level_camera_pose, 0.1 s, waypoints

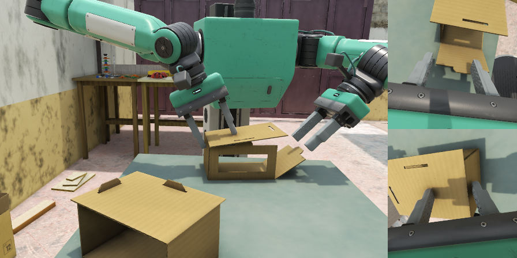R 51 171 628, 42 91 1, -90 42 -5, 60. L 235 175 619, -69 72 -4, -6 0 100, 60. Camera 254, 0 24 97, 100 -1 0
R513543407542591501410542495060 L559544405431572496494500600060

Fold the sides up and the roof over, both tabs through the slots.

R513543407542591501409542495060 L566551411430572496495500600060
